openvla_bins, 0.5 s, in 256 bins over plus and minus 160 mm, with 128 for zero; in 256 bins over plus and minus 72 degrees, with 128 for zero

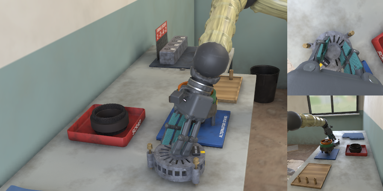R 84 124 869, -34 91 22, -41 -35 84, 42. Camera 1318, -6 -91 -41

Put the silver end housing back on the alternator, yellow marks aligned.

123 49 92 128 128 128 74
